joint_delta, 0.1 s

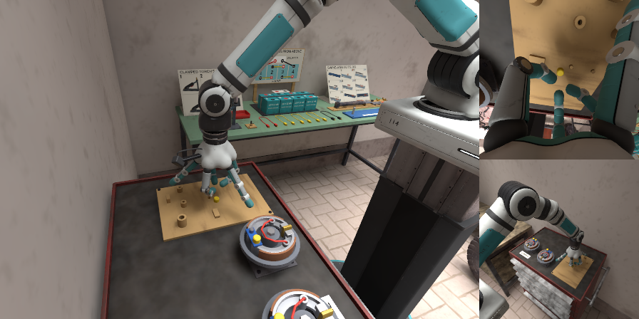R joints 18 49 90 0 42 117, 618 -183 48, -1 1 -100, -72 -70 0, 23, tips 0 -20 132, 112 -36 130, 11 16 133, -12 16 133, -108 -35 133. Torso joints 881. Base. Camera 811 323 476, -39 -76 -52, -90 43 5

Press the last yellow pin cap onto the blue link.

R504514497498484505500t500501500i501500499m499499500r500500500l496499496 B500500500
